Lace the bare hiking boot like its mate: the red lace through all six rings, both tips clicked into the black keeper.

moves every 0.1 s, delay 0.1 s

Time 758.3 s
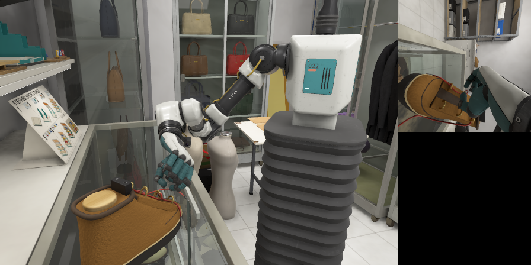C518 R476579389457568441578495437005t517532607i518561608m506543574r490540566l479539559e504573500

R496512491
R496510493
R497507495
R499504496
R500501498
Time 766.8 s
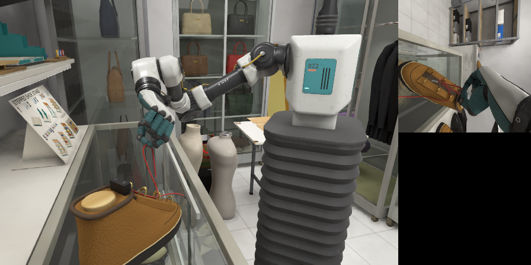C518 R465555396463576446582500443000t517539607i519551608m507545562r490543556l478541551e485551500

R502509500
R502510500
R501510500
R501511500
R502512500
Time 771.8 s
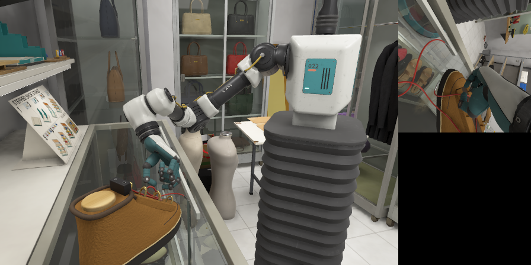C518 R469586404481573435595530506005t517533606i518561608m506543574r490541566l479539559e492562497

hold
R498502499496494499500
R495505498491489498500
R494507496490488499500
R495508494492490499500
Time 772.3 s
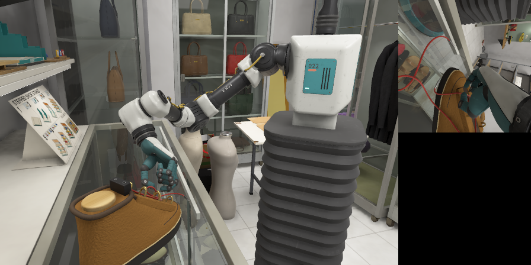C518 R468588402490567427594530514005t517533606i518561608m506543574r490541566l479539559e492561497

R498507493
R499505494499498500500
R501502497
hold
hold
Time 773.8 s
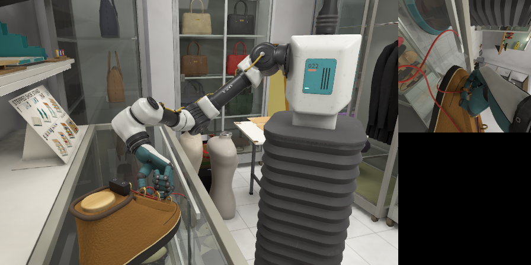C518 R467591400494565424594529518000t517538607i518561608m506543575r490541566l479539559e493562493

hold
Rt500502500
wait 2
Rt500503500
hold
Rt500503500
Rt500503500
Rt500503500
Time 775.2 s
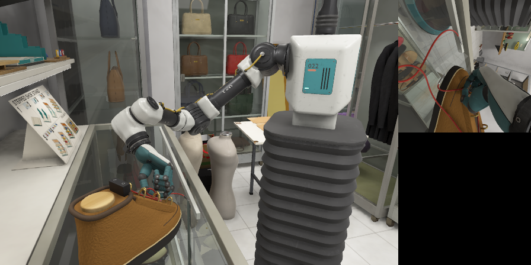C518 R467591400494565424594529518000t518546606i519560608m506543574r490541566l479539559e493562493

R504494503t501502498i501495498r500500498l500500498
R504491505500504499500m500500498
R504490507501510498500t500504498i500495498m500500498r500500498
R506490507502514498500t500504497l500500499
R506489507503515497500t501505497i501494497m500500498
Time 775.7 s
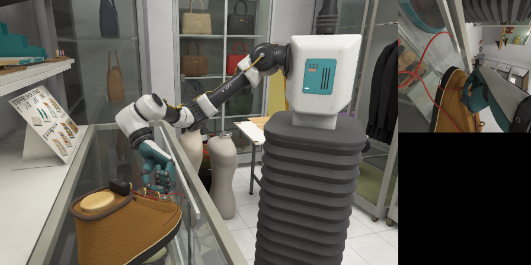C518 R468588403487566426596527508000t518545606i518559608m506543571r490541563l478539557e491560500

R506489507502515497500i501493497r500500499l500501499
R506490506502515497500t501507496
R505493504502511498500i501492496r500500499
Rt501508495m500501499l501500499
Rt502509494i502491495
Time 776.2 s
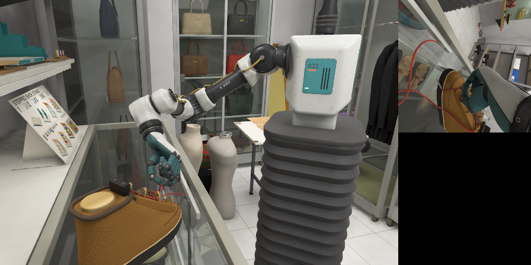C518 R470584405475570433597524489000t518545606i518558608m506543570r490541562l478540556e489555509

Rr500501499
Rt502510493i502490494m500500499
Rl500500499
Rt502511493i502489494r500500499
R502495499500502499500t502512492i502489493m500500499
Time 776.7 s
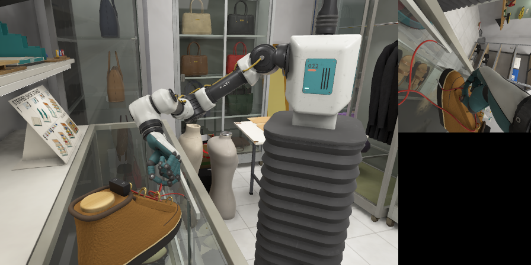C518 R470584405475570433597523489000t518545606i519558608m506544568r490541561l479540555e489555509

R502487498500508496500i502488493r500500499
R502480497500513494500t502513492
R502476496499516493500t503513491i503487492
R502475495499516492500t503514491m500500499r500500499l500501499
R503472495500517492500t503514490i503486491
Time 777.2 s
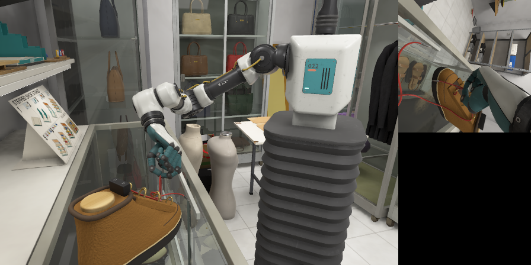C518 R470576404469572438594513468000t518545606i518558608m506544567r490541560l478540554e487550512

R504470495500516492500t503515489i503485491r500501499
R506465494499515493500
R508460492498514494500t503516488i503484490m500500499
R513458490498510495500r500500499
R516462486498506496500t503517487i503483489l501500499
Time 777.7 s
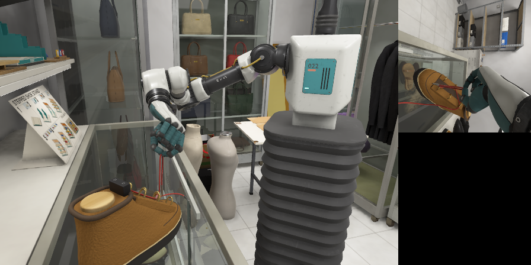C518 R473556401463576446583501445000t518545606i519558608m506544566r490542559l478541554e483544512

R517474479499503498500t503518487
R514486473499502499500i504483488l500500499
R504494472t504519486i504482488m500501499
R497497477t504519485i504481487r500501499
R496499488
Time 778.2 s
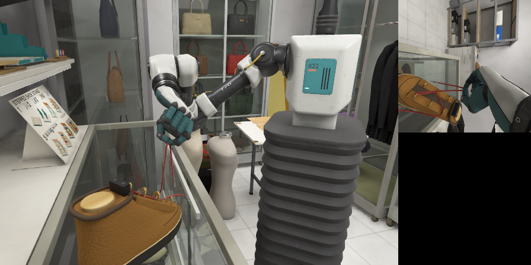C518 R476551389463576446582499443000t518546606i519558608m506545565r490542558l478541552e491560487

Rt504520484m500500499
Ri504480486
Rt504521483r499500499l500501499
Ri504479485
Rt505522482m500500499
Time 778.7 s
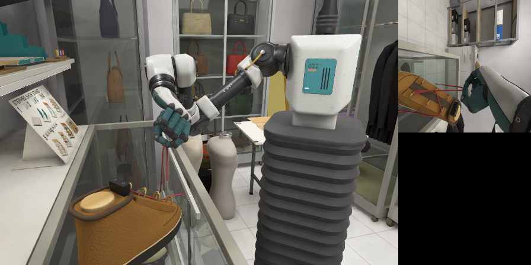C518 R476551389463576446582499443000t518546606i519558608m506545564r490543557l478542552e492561486

Ri505478484
R502498500t505522481
Rr500501499
hold
hold
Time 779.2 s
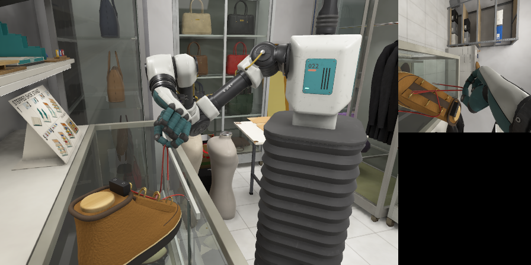C518 R476551389463576446582499443000t517546606i518558608m506545563r490543556l478542551e492561486

hold
hold
hold
hold
R499505500501500501500
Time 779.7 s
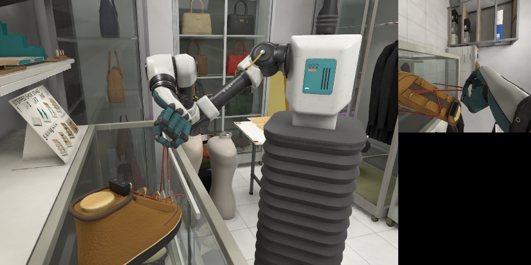C518 R476551389463576446582499443000t517546606i518558608m506545563r490543556l478542551e492561486

R497511500501501501500
R498514500
R500514500
R502514500
R502514500
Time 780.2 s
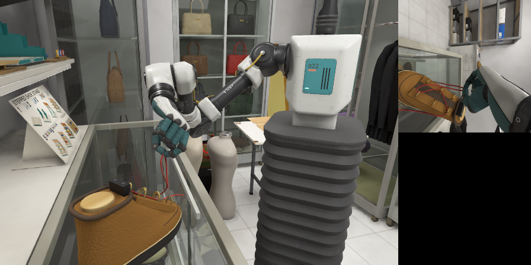C518 R475558389462576447582500442000t517546606i518558608m506545563r490543556l478542551e494564487

R502512500
R502512500
R501512500
R501512500
R502512500
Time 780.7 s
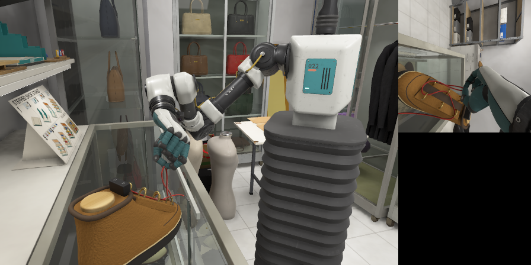C518 R475566389462576447582500442000t517546606i518558608m506545563r490543556l478542551e497566490

R502512501
R503514501
R503514501
R504515501
R504515501
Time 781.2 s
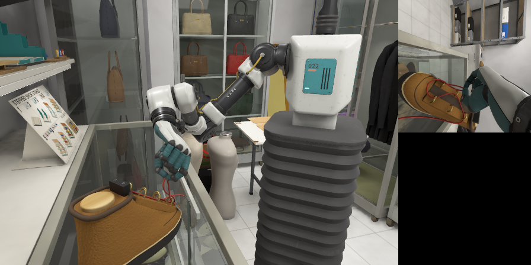C518 R475574389462576447582500442000t517546606i518558608m506545563r490543556l478542551e500569492

R504515501
R503515501
R503514500499500501500
R503514500498500502500
R502514499496500503500
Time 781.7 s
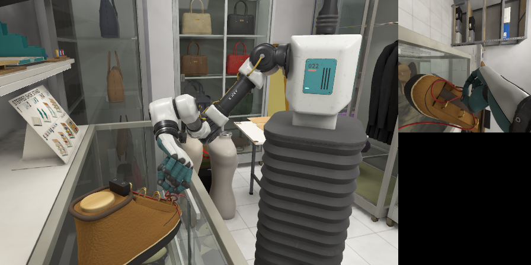C518 R476582389461575446582501442000t517546606i518558608m506545563r490543556l478542551e504573494

R501512498494500504500t505522482
R501507498t503515488i504483489m500500502r500499502l501499501
R501501499t501500496i501494496m500499507r500499503l501499503
Rt500488500i500502499m500500508r500498508l501498504
Rt500487500i500504500m500499508r500498507l501498507
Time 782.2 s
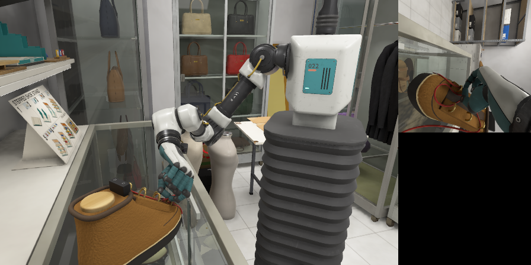C518 R476585389459570442582500442000t518540605i519557606m506544570r490541562l479540555e506575496

Rt500488501i499506501m500500505
R502497501t500495501i499503501m500500502r500499503
R504492503t500499501m500500501l500500501
R506488507t500501500i500499500
R509492511498502500500t500501500
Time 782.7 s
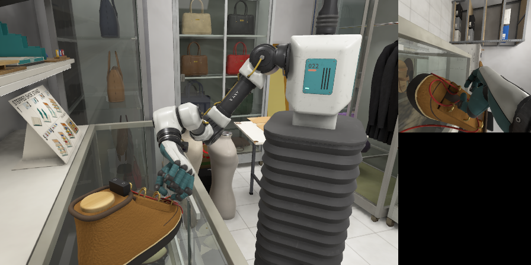C518 R477583390459570442581500442005t518532606i518562608m506543574r490540566l479539559e505574498

R511499514497504499500
R512505515497505498500
R511506513497504498500
R507505507498503499500
hold
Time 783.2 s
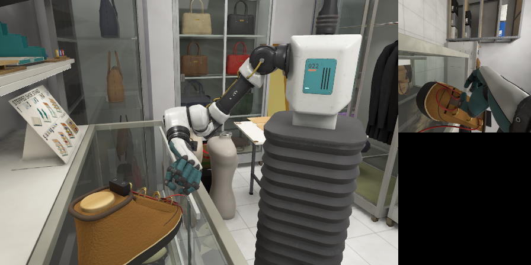C518 R481585396456569442577496437005t518533606i518561608m506543574r490540566l479539560e506573510

R502499499
hold
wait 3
R500499500
hold
hold
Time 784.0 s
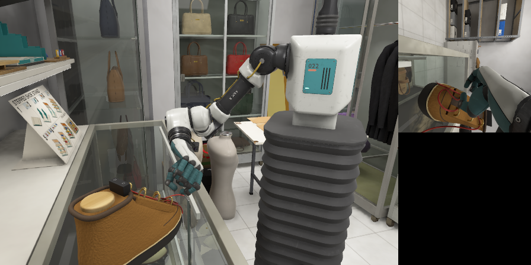C518 R481585396456569442577495436005t518533606i518561608m506543574r490540566l479539560e506572510

R501499499
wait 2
R499504495499500500500
R497510491
R495513490
R496511492
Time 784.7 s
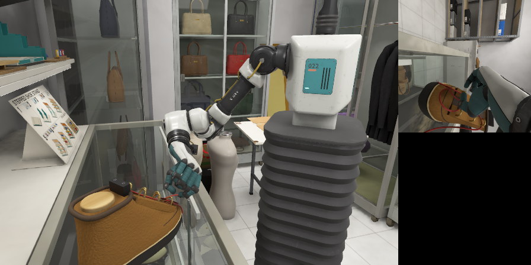C518 R480588394456568441577495437005t518533606i518561608m506543574r490540566l479539560e509575507

R497507494
R499505496
R500502498499500501500
hold
hold
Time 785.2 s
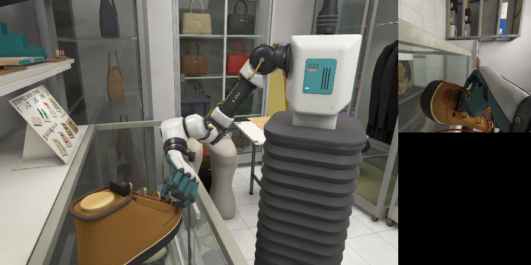C518 R479591392456567441577495437004t518533606i518561607m506543574r490540566l479539560e511577505

hold
Ri500501501
Rt500504500i500496501
hold
Rt500504500i501495500
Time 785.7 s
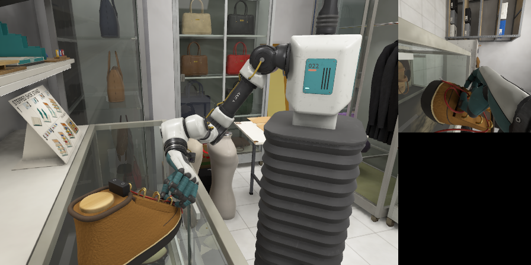C518 R479591392456567441577495437002t518535606i518559608m506543574r490540566l479539560e510577505

R500500499i501495500
Ri501495500
Rt500502500i500496500
Rt500502500i500496500
Rt500504500i500496500
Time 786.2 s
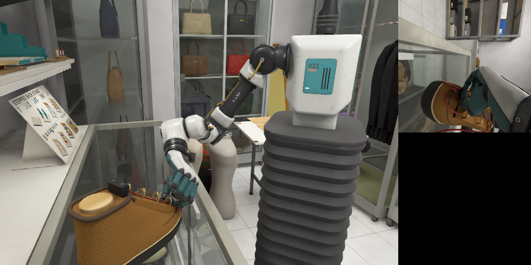C518 R479591392456567441577495437000t518538607i519552608m506543574r490540566l479539560e510577505

Rt500505500i501496499
Ri501496498
Rt501510494i502491494m500500499r500500499l500500499
Rt503519486i504482486m500500497r500500497l501500497
R501499499t504525479i506477479
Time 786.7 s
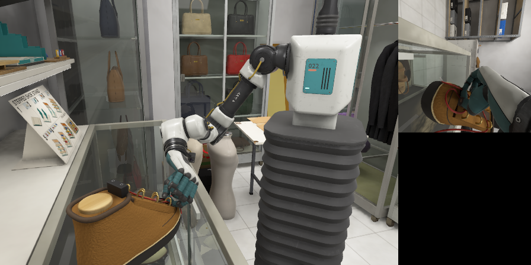C518 R479591392456567441577495437000t518540607i519552608m506543573r490540565l479539558e510577505

R503495502501501500500t504524480i506477480m500500497r500500497l501501497
R505490505m500500497r500500497l501501497
R507484508t504523482i505479482m500500497
R508479510t503519486i504482486m500500497r500500497l500500498
R505469508502499499500t502515490i503485490m500500497r500501497l500500498
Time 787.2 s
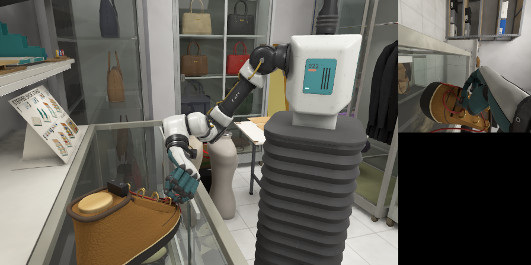C518 R480586395455568442577495436000t518540607i519551608m507544568r490540560l479540554e508574509

R500460504503498499500t502512492i503488492m500500497l500500498
R496453500505497499500m500500497r500501497l500501498
R495449499505496498500m500500497
R495448499505496498500m500501498r500501498l500501499
R493449500505497499500l500501499
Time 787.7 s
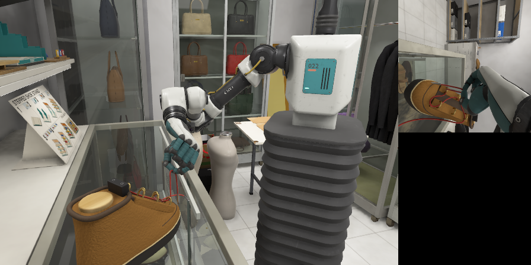C518 R479566396460573444579498439000t518539608i519551608m507544564r490541557l478541552e492559506

R488456503504498499500m500501499r500502499
R481465504503499499500
R477476499
R475482490
R478487481t502514490i503487490
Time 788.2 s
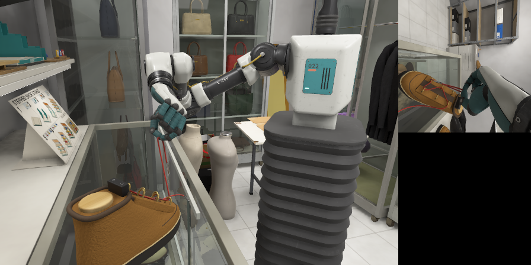C518 R469548396462576447581499441000t518539608i519551608m507545562r490543556l478542551e484550499

R481490476t502517488i503485488
R483492475t502516489i503485489
R486492478t502513492i503488492
R492494487t502514491i503487491
R498496496500500501500i503487491
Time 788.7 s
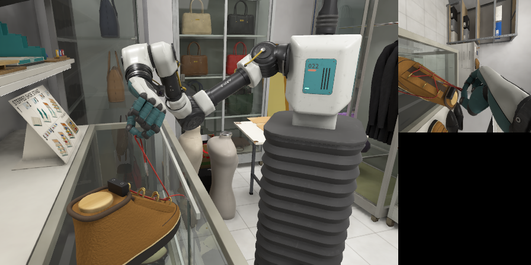C518 R460544386462576447581499441000t518540607i519551608m507545562r490543556l478542551e488553477

R501498501t502513491i503488491
hold
hold
hold
hold
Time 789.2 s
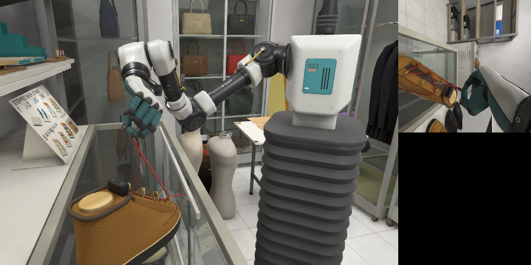C518 R460544385462576447581500441000t518539607i519551608m507545562r490543556l478542551e489553476

R503498500
hold
R502498501
hold
hold
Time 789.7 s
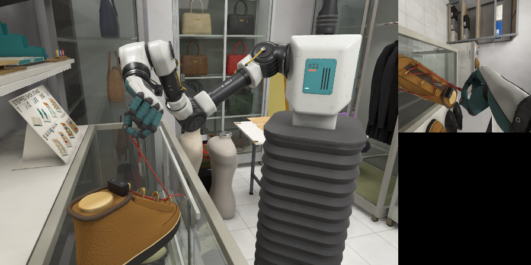C518 R460544385462576447581500441000t518539607i519551608m507545562r490543556l478542551e489554477

hold
hold
hold
hold
R500505502500499500500
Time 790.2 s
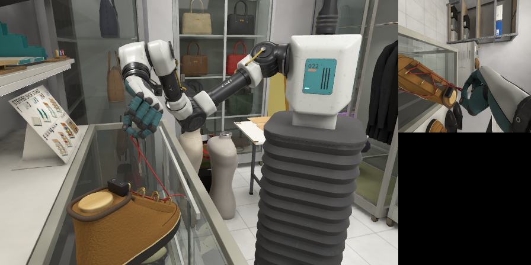C518 R460544385462576447581500441000t518539607i519551608m507545562r490543556l478542551e489554477

R498512503
R498516503
R500516501
R502516500
R502515500
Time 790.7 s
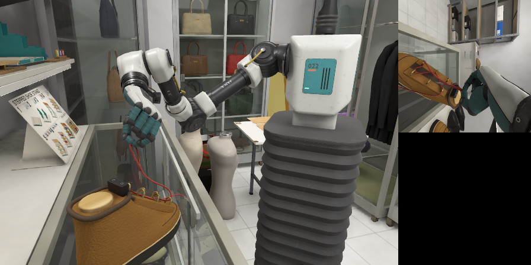C518 R459552386463576447581500442000t518539607i519551608m507545562r490543556l478542551e489556481

R502514501
R502513501
R502512501
R502512500
R502512500
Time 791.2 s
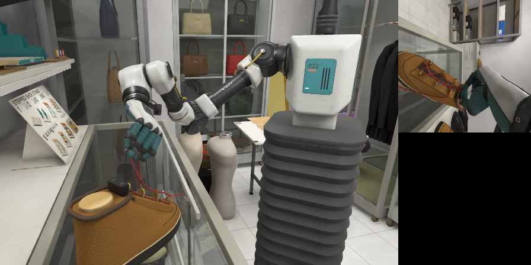C518 R459559386463576447582500442000t518539607i519551608m507545562r490543556l478542551e491559483

R502513500
R502514501
R503515502
R504515502
R504516501
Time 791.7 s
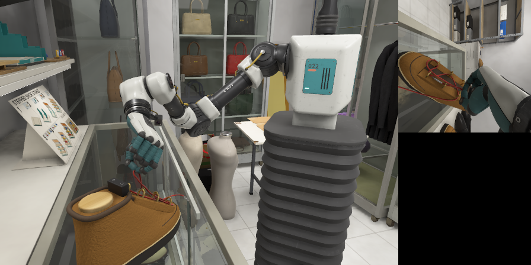C518 R460567386463576447581500442000t518539607i519551608m507545562r490543556l478542551e493562486

R504515501499500501500
R504516500498500502500
R502514499495500504500
R501512498494500504500t502513492i503488492r499500500
R501506499496500503500t501509494i502493494m500500502r500499502l500499501
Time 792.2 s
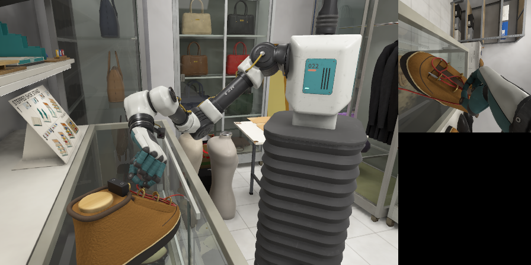C518 R460576386460572444581500442000t518539607i519551608m507545562r490543556l478542551e496566490

Rt500500497i500502498m500499507r500498506l501498505
Rt500494499i499509499m500500507r500497507l501498507
Rt500493500i499509500m499499509r500499507l501499506
R501499500i499508501
Ri500503501r500500502l500500502
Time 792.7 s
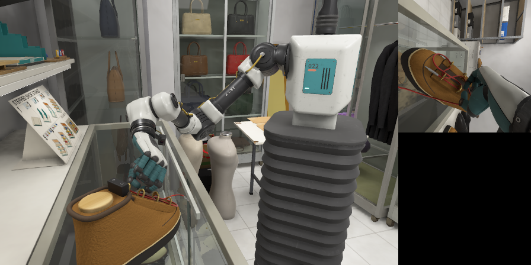C518 R460577386459570442581500442003t518534606i518560607m506544572r490540564l479539558e497566490

Rm500500501r500500502
R502497501
R504492504
R507487507500499501500
R510491511500497502500
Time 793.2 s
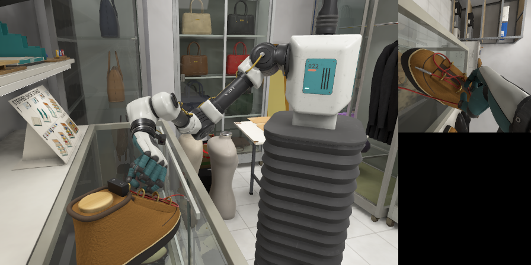C518 R461575387459570442582500442005t518532607i518562608m506543574r490540566l479539559e496565492

R512498514500496503500
R512505515501495503500
R510507514501495503500
R507505508501497502500
hold
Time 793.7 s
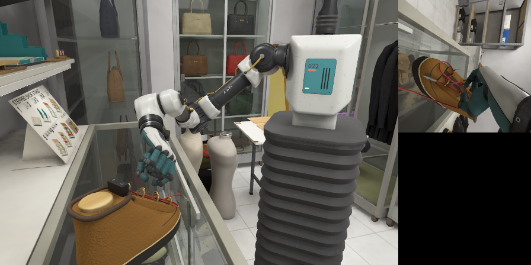C518 R466577393460569440585505448005t518532607i518562608m506543574r490540566l479539559e494563502

hold
hold
R501499500
hold
hold
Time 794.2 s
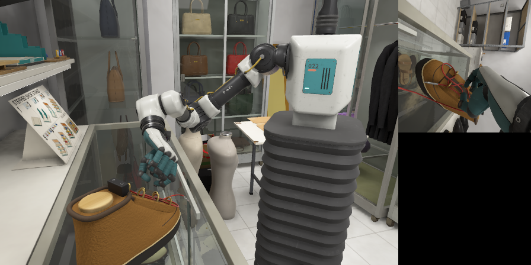C518 R466577394460569440586505448005t518532607i518562608m506543574r490540566l479539559e494563502

hold
hold
R501499499
R499504495499501500500
R497510492498502501500
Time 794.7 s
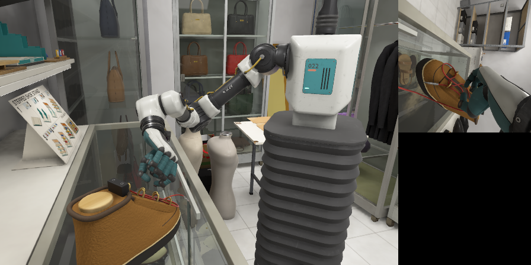C518 R466578393460569440585505448005t518532607i518562608m506543574r490540566l479539559e495564502

R495512491498501501500
R496511492
R497508494
R499505496
hold
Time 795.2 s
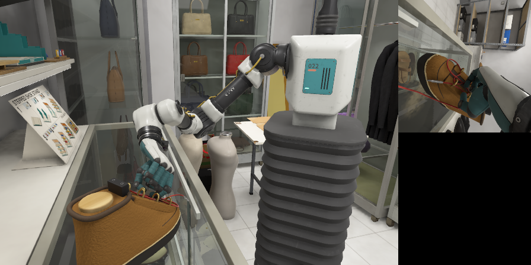C518 R464583389459567439585504447005t518532606i519561607m506543574r490540566l479539559e498568497

R500501499
Ri499500501
hold
hold
R500500499500501500500t500501500i500500501
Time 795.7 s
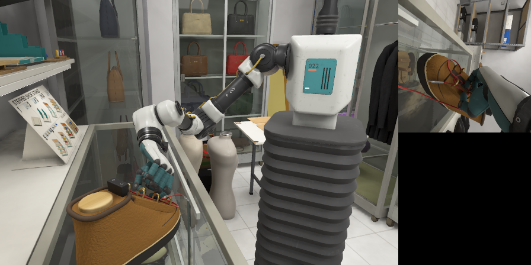C518 R464583389459567439585504447005t518532606i518561607m506543574r490540566l479539559e498568497

Rt500505500i500496501
hold
Ri501495500
R500501500i501495500
Rt500501500i500499500
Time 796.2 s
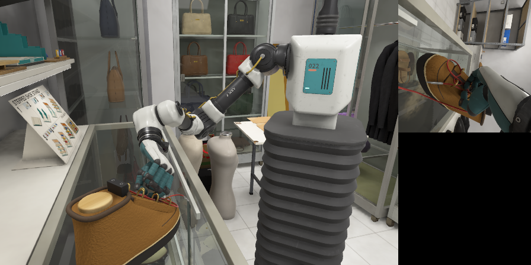C518 R464583389458567439585504447000t518537606i519557608m506543574r490540566l479539559e498568497

Rt500502500
Rt500502500i500501500
Rt500504500
Rt500504500
Rt500504500
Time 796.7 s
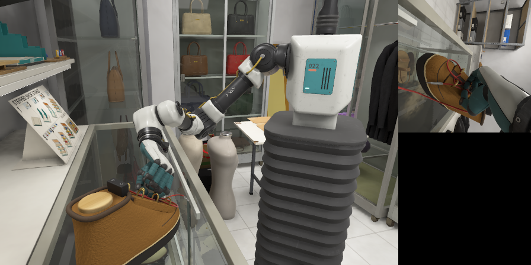C518 R464583389458567439585504447000t518540607i519558608m506543574r490540566l479539559e498568497

Rt500504500
Rt500504500
Rt500499500
Rt502509494i502490495m500500499r500500498l500500499
Rt503517487i503482489m500500497r500500497l500500497
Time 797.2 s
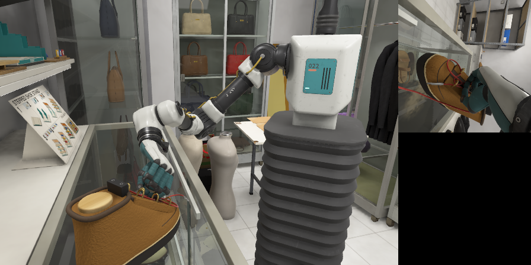C518 R464583389458567439585504447000t518544606i519557608m506543574r490540566l479539559e498568497

Rt505522482i505478484r500500497l501500497
R501498502m500500497r500500497
R503494504m500500497r500500497l501501498
R505488506t505522481m500500497r500500497l500501498
R508482508500501499500i505478483m500500497r500500497l500500498
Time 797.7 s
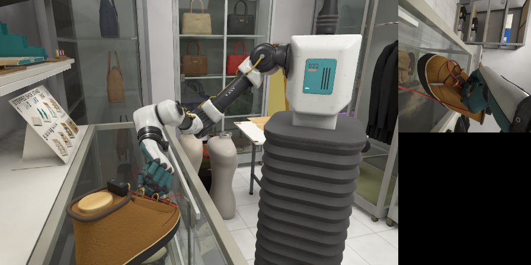C518 R464582390458567439584504447000t517545606i519557608m506544569r490540561l479540555e497566499

R505476504502502497500m500500497r500500497l500500498
R498472495504503495500m500500497l500501498
R495466489505504494500m500500497r500501498l500501498
R498463490504504494500
R504458495503502496500m500501498l500501499
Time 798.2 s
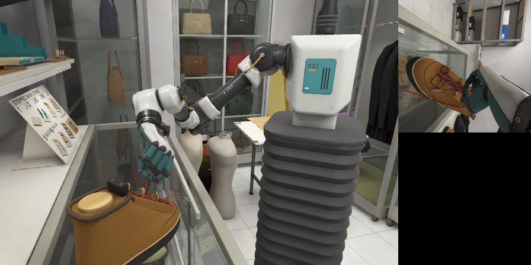C518 R464569390460573445582501443000t518545606i519557608m506544565r490541558l479541552e493562492

R510454500502501498500r499501499l500501499
R512453501m500501499
R513457497r499501499
R513461492t505523481r500502499
R513464488
